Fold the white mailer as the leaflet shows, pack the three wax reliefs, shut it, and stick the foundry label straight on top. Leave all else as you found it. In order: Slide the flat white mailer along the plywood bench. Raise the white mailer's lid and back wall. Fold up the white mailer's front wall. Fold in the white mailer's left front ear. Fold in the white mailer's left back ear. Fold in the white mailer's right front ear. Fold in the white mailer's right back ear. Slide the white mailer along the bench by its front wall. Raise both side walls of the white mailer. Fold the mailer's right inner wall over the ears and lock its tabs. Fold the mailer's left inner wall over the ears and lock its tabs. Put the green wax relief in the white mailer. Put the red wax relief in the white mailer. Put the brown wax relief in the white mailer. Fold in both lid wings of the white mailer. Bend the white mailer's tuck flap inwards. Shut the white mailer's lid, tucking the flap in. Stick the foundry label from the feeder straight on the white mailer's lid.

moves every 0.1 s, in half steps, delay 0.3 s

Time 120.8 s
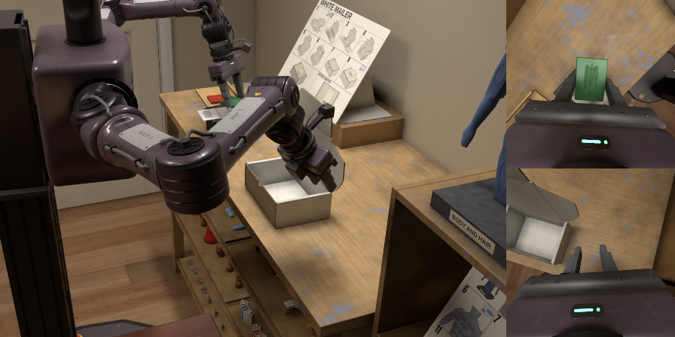C529 R540669539543582537566499425034e479612446 L491681676526595483444501417055e400617690

L536500362498532499500
L537498365498532499500
L539498365498530499500
L542500368500526500500e615474445
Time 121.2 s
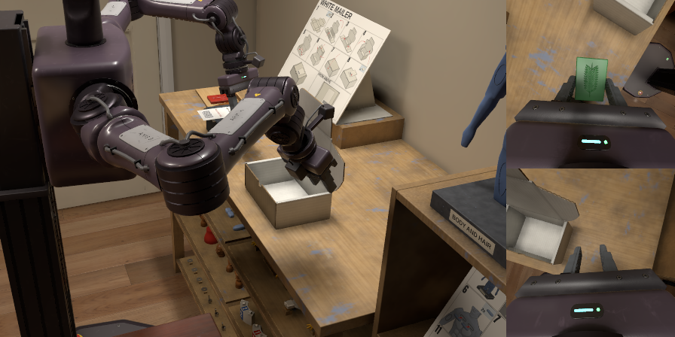C529 R540669539543582537566499425034e479612446 L500681646520595477425500434055e417609689

L544504369500524500500e612476434
L546510370498522499500e607488425
L546520376498518499500e601502419
L548536381498512499500e594514412
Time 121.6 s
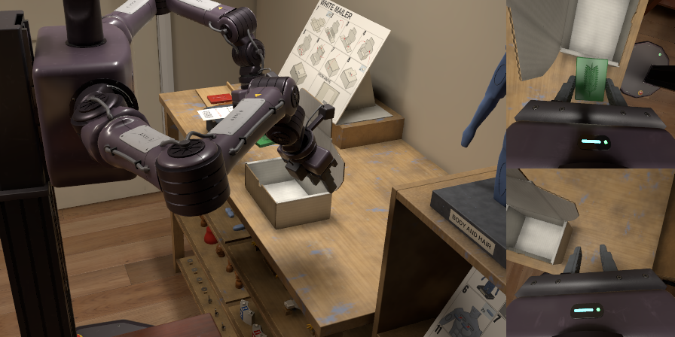C529 R540669539543582537566499425034e479612446 L509681618515595474412500452055e440602680

L546544393e582524412
L526530437499502497500
L509508482
hold
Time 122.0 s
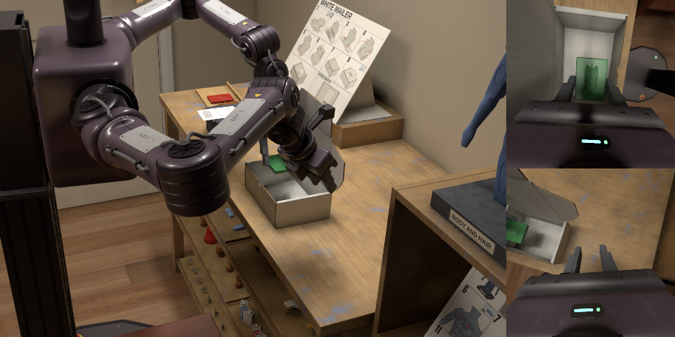C529 R540669539543582537566499425034e479612446 L520686590510595471407500465055e462601663

L496498505
L497506501500500500490
L499532502500500500490
L500560506500500500490
